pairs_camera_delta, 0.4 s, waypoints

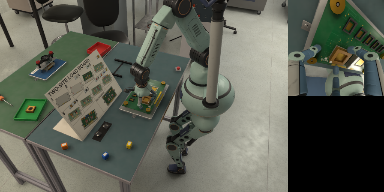R 4 23 1333, 9 56 82, 38 -78 50, 74, tips 0 -52 148, 36 21 147, -36 20 146. Base. Camera 987, 1 -73 -68

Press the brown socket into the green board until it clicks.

position x=+7 y=-20 z=-1 rotation rx=-9.8 ry=-3.0 rz=+3.1 grip=-5 thumb thumb_x=+0 thumb_y=+9 thumb_z=-1 index index_x=+0 index_y=+0 index_z=+0 middle middle_x=+0 middle_y=-1 middle_z=+1
